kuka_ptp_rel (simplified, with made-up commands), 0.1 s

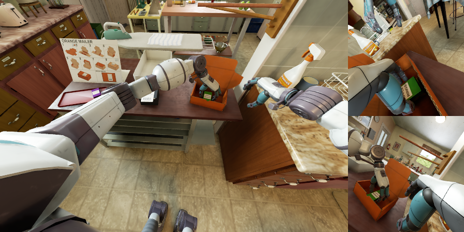R joints 79 68 -68 121 36 -39 52, 709 -214 191, 33 21 -92, 87 31 38, 74, tips 22 10 153, 29 106 155, 6 105 155. L joints 79 22 -61 73 83 -67 -56, 800 -22 39, 10 0 -99, 2 100 0, 66, tips 22 -14 154, 30 -101 155, 6 -101 155. Torso joints 490. Base. Head 18 55. Camera 178 22 624, 55 18 -82, 31 -95 0

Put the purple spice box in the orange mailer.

R: GRIP(74.8)
L: PTP_REL {A1 0.05, A2 0.02, A3 0.02, A4 0.06, A5 0.01, A6 -0.06, A7 0.06}
L: GRIP(66.7)
